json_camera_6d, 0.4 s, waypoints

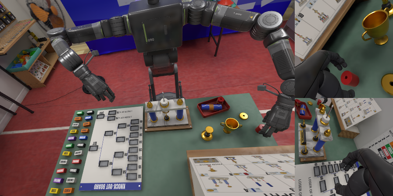R -194 -8 687, 18 58 79, 75 44 -49, 38, tips 15 20 124, 23 73 125, 6 73 125, -10 40 66, -21 39 59. L 575 142 685, 18 58 80, 49 -76 44, 57, tips 15 -10 124, 24 -81 125, 6 -83 125, -10 -40 66, -21 -39 60. Base. Camera 1641, -18 -58 -80
{"right": {"position": [-0.194, -0.008, 0.687], "rotation": [0.634, -0.688, 0.354, 0.751, 0.438, -0.494], "gripper": 0.038, "thumb": [0.015, 0.020, 0.124], "index": [0.023, 0.073, 0.125], "middle": [0.006, 0.073, 0.125], "ring": [-0.010, 0.040, 0.066], "little": [-0.021, 0.039, 0.059]}, "left": {"position": [0.575, 0.142, 0.685], "rotation": [-0.854, -0.310, 0.419, 0.489, -0.756, 0.436], "gripper": 0.057, "thumb": [0.015, -0.010, 0.124], "index": [0.024, -0.081, 0.125], "middle": [0.006, -0.083, 0.125], "ring": [-0.010, -0.040, 0.066], "little": [-0.021, -0.039, 0.060]}, "base": [0.000, 0.000, 0.000]}

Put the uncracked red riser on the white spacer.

{"right": {"position": [-0.194, -0.008, 0.687], "rotation": [0.634, -0.688, 0.354, 0.751, 0.438, -0.494], "gripper": 0.038, "thumb": [0.015, 0.020, 0.124], "index": [0.023, 0.073, 0.125], "middle": [0.006, 0.073, 0.125], "ring": [-0.010, 0.040, 0.066], "little": [-0.021, 0.039, 0.059]}, "left": {"position": [0.577, 0.149, 0.694], "rotation": [-0.853, -0.310, 0.419, 0.489, -0.755, 0.437], "gripper": 0.043, "thumb": [0.015, -0.017, 0.124], "index": [0.024, -0.074, 0.125], "middle": [0.006, -0.074, 0.125], "ring": [-0.010, -0.040, 0.065], "little": [-0.021, -0.039, 0.059]}, "base": [0.000, 0.000, 0.000]}
